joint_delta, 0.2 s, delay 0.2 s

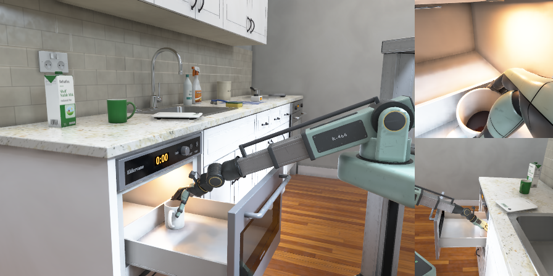R joints 37 67 101 101 -29 -21 85, 628 -435 70, 57 3 -82, 5 -100 0, 79, tips 14 3 126, 22 102 125, 4 92 126, -12 99 121. Torso joints 466. Camera 930 775 579, -34 -93 -17, -94 34 0

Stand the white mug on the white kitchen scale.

R499512495495513488486485t504540498i498471504m500495500r500500500
